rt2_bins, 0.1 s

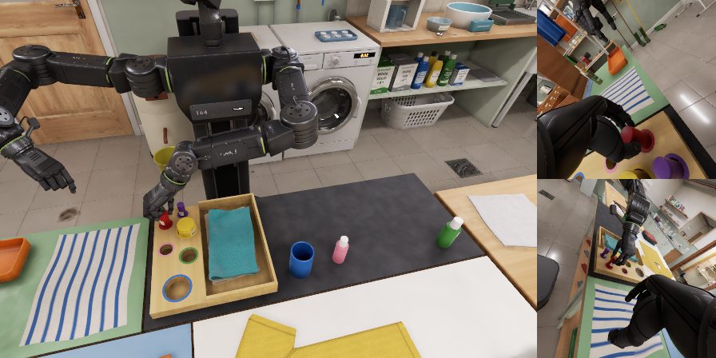R 332 -439 172, 0 0 -100, 57 82 0, 33, tips 13 8 104, 13 70 105, 6 37 62, -8 34 55, -18 33 50. L 395 -212 78, 2 1 -100, -19 98 1, 22, tips 13 -20 105, 20 -54 105, 5 -55 105, -8 -36 47, -18 -35 43. Base. Camera 974 -54 715, -71 18 -69, 23 97 2

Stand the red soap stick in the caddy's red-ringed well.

0 128 128 128 128 128 128 151 128 128 128 128 128 128 128 128 128 128 128 128 128 128 128 128 129 134 128 128 128 172 128 129 128 128 128 128 128 126 128 128 128 128 128 128 128 128 128 128
